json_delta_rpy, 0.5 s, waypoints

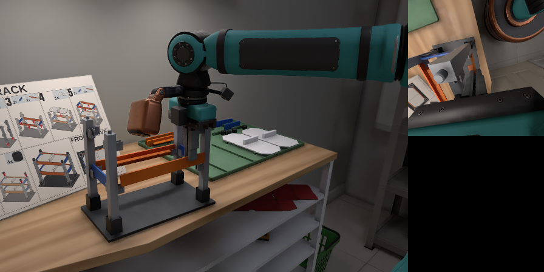R 513 -21 148, -1 0 -100, -88 47 0, 3. Camera 220 653 446, 34 -88 -33, -93 -38 4

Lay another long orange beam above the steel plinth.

{"arm": {"position": {"x": 12.0, "y": -9.5, "z": -2.4}, "rotation": {"roll": 0.2, "pitch": -0.6, "yaw": -1.7}, "grip": 0.00}}
